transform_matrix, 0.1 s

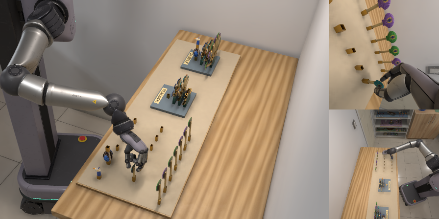R 397 -570 77, -16 -42 -89, 93 -38 1, 9, tips 12 24 104, 13 55 105, 5 37 62, -9 33 55. Base. Camera 447 -1345 1015, 3 74 -67, 100 1 6
matrix: 0.341 0.926 -0.160 0.397 0.824 -0.376 -0.424 -0.570 -0.453 0.013 -0.891 0.077; gripper: 0.009; thumb: 0.012 0.024 0.104; index: 0.013 0.055 0.105; middle: 0.005 0.037 0.062; ring: -0.009 0.033 0.055
base: 0.000 0.000 0.000

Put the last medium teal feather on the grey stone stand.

matrix: 0.342 0.926 -0.157 0.397 0.823 -0.376 -0.425 -0.570 -0.453 0.016 -0.892 0.073; thumb: 0.013 0.024 0.104; index: 0.012 0.055 0.105
